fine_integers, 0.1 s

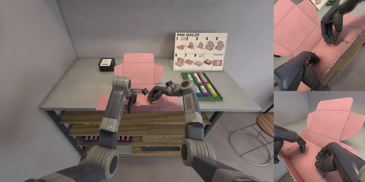R 641 -83 880, -20 60 -77, 94 35 2, 5, tips 15 37 125, 21 57 125, 4 57 125, -12 56 121, -28 60 109. L 597 31 875, -16 4 -99, -95 25 17, 82, tips 17 9 121, 21 -88 126, 5 -88 125, -12 -89 122, -28 -91 109. Base. Head 0 42. Camera 113 1 1428, 74 0 -67, 0 -100 0
64063,-8300,87999,-14423,-20860,-5427,544,1461,3663,12462,2104,5700,12521,401,5715,12514,-1235,5567,12100,-2794,6049,10902,59737,3143,87470,18483,-24013,-2052,8216,1689,937,12111,2114,-8780,12568,455,-8778,12501,-1230,-8869,12182,-2774,-9077,10863,0,0,0,21,7343

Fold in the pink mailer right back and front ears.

63874,-8384,86842,-14418,-20675,-5234,529,1467,3676,12460,2104,5683,12515,405,5657,12571,-1496,6602,12498,-3128,5993,10909,59860,3129,86411,18469,-24007,-2054,7267,1474,-73,12320,2112,-8714,12567,460,-8792,12499,-1237,-8803,12160,-2749,-9009,10861,8,-3,-3,34,7364
